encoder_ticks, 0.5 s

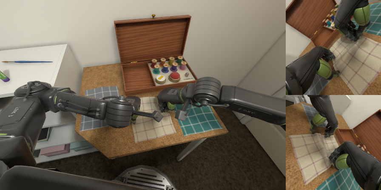R joints 70 42 -81 123 -120 59 -155, 394 -38 49, 1 0 -100, 53 85 0, 0, tips 16 43 122, 22 51 125, 3 47 125, -13 47 121, -27 49 109. L joints 64 35 -85 139 30 -104 93, 356 83 36, 1 0 -100, -100 -1 -1, 48, tips 15 -16 125, 21 -78 126, 4 -79 126, -12 -80 122, -27 -80 109. Torso joints 332. Base. Head 9 52. Camera 97 11 514, 61 9 -79, 15 -99 0
2849,2529,1122,3449,686,2724,279,0,16,43,122,22,51,125,3,47,125,-13,47,121,-27,49,109,2775,2450,1082,3626,2390,865,3110,48,15,-16,125,21,-78,126,4,-79,126,-12,-80,122,-27,-80,109,332,0,0,2048,2147,2636

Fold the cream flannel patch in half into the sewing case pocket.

2849,2529,1122,3449,686,2724,280,0,19,69,109,19,32,116,5,37,120,-13,47,121,-27,50,109,2766,2448,1073,3615,2375,876,3109,44,15,-17,125,21,-76,126,4,-76,126,-12,-76,122,-27,-79,110,332,0,0,2048,2146,2636
